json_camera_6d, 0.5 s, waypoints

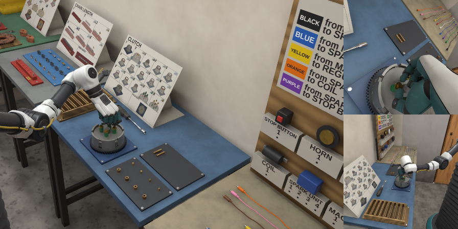R -256 38 1503, -14 79 59, 87 38 -31, 6, tips 18 32 107, 18 62 108, 6 43 73, -10 40 64, -22 39 56. Base. Camera 1852, 7 -82 -57
{"arm": {"position": [-0.256, 0.038, 1.503], "rotation": [0.473, -0.473, 0.744, 0.871, 0.381, -0.311], "gripper": 0.006, "thumb": [0.018, 0.032, 0.107], "index": [0.018, 0.062, 0.108], "middle": [0.006, 0.043, 0.073], "ring": [-0.010, 0.040, 0.064], "little": [-0.022, 0.039, 0.056]}, "base": [0.000, 0.000, 0.000]}

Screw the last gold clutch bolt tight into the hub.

{"arm": {"position": [-0.254, 0.039, 1.503], "rotation": [-0.355, -0.546, 0.759, 0.924, -0.084, 0.372], "gripper": 0.007, "thumb": [0.018, 0.032, 0.107], "index": [0.019, 0.062, 0.108], "middle": [0.006, 0.043, 0.074], "ring": [-0.010, 0.041, 0.064], "little": [-0.022, 0.040, 0.059]}, "base": [0.000, 0.000, 0.000]}
